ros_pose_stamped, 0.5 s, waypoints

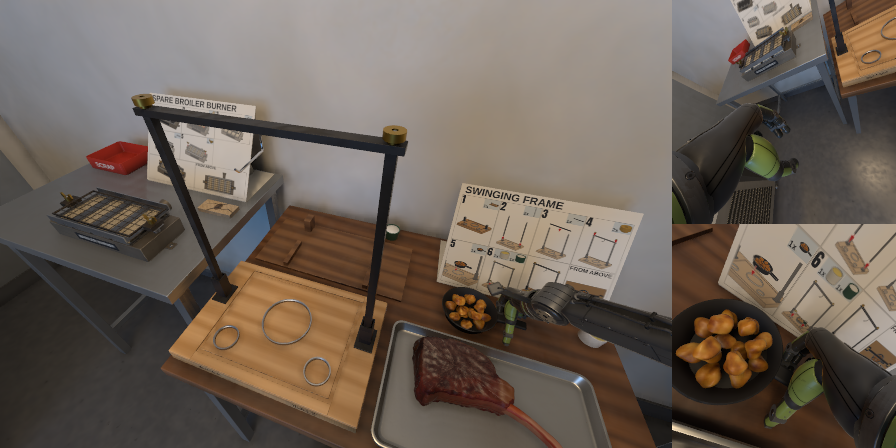R 510 -437 755, -8 8 -99, 93 -35 -10, 47, tips 9 -21 119, 20 39 113, 5 43 114, -10 38 60, -19 33 64. L 180 578 1025, -2 -1 -100, -100 -9 2, 42, tips 15 -18 124, 24 -75 125, 7 -76 125, -10 -40 66, -22 -39 60. Base. Head 0 41. Camera 105 0 1436, 76 0 -65, 0 -100 0
right_pose: {position: {x: 0.5103, y: -0.4371, z: 0.7548}, orientation: {x: -0.822, y: -0.566, z: 0.009, w: 0.058}}
right_gripper: {position: 0.0466}
right_thumb: {thumb_x: 0.0087, thumb_y: -0.0208, thumb_z: 0.1188}
right_index: {index_x: 0.0199, index_y: 0.0385, index_z: 0.1132}
right_middle: {middle_x: 0.0050, middle_y: 0.0429, middle_z: 0.1138}
right_ring: {ring_x: -0.0096, ring_y: 0.0378, ring_z: 0.0595}
right_little: {little_x: -0.0194, little_y: 0.0332, little_z: 0.0636}
left_pose: {position: {x: 0.1797, y: 0.5784, z: 1.0247}, orientation: {x: 0.739, y: -0.674, z: -0.001, w: 0.010}}
left_gripper: {position: 0.0421}
left_thumb: {thumb_x: 0.0152, thumb_y: -0.0183, thumb_z: 0.1244}
left_index: {index_x: 0.0239, index_y: -0.0752, index_z: 0.1254}
left_middle: {middle_x: 0.0066, middle_y: -0.0756, middle_z: 0.1252}
left_ring: {ring_x: -0.0101, ring_y: -0.0405, ring_z: 0.0660}
left_little: {little_x: -0.0216, little_y: -0.0389, little_z: 0.0597}
base: {forward: 0.0000, left: 0.0000, turn_left: 0.000}
head: {pan: -0.001, tilt: 0.708}

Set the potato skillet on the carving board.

right_pose: {position: {x: 0.5107, y: -0.4372, z: 0.7563}, orientation: {x: -0.822, y: -0.566, z: 0.008, w: 0.058}}
right_gripper: {position: 0.0271}
right_thumb: {thumb_x: 0.0123, thumb_y: 0.0001, thumb_z: 0.1248}
right_index: {index_x: 0.0195, index_y: 0.0383, index_z: 0.1131}
right_middle: {middle_x: 0.0050, middle_y: 0.0377, middle_z: 0.1060}
right_ring: {ring_x: -0.0095, ring_y: 0.0350, ring_z: 0.0670}
right_little: {little_x: -0.0184, little_y: 0.0341, little_z: 0.0716}
left_pose: {position: {x: 0.1797, y: 0.5784, z: 1.0246}, orientation: {x: 0.739, y: -0.674, z: -0.001, w: 0.010}}
left_gripper: {position: 0.0425}
left_thumb: {thumb_x: 0.0150, thumb_y: -0.0184, thumb_z: 0.1244}
left_index: {index_x: 0.0242, index_y: -0.0749, index_z: 0.1253}
left_middle: {middle_x: 0.0064, middle_y: -0.0764, middle_z: 0.1251}
left_ring: {ring_x: -0.0102, ring_y: -0.0401, ring_z: 0.0656}
left_little: {little_x: -0.0210, little_y: -0.0389, little_z: 0.0591}
